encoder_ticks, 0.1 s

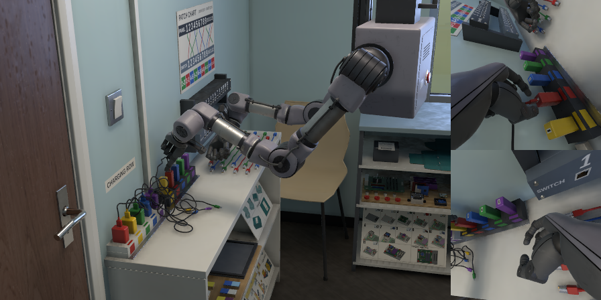R joints 40 -12 59 29 -87 42, 602 3 75, -42 79 -46, 75 1 -66, 9, tips 16 29 108, 22 63 109, 5 43 74, -11 40 66, -27 38 59. L joints 32 2 85 26 -75 -79, 675 230 120, 53 21 -82, -35 94 2, 8, tips 21 -28 125, 22 -66 126, 5 -34 76, -11 -33 67, -26 -33 61. Torso joints 457. Base. Camera -301 1665 785, 44 -83 -34, -89 -46 -3
2500,1911,2724,2377,1059,2529,9,16,29,108,22,63,109,5,43,74,-11,40,66,-27,38,59,2410,2066,3011,2343,1198,1145,8,21,-28,125,22,-66,126,5,-34,76,-11,-33,67,-26,-33,61,457,0,0,2048

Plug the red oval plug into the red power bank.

2500,1911,2724,2377,1059,2528,10,16,28,108,23,63,109,5,43,74,-11,40,65,-27,37,59,2410,2070,3011,2355,1199,1143,7,21,-27,125,23,-66,126,5,-34,76,-10,-33,67,-26,-33,61,457,0,0,2048
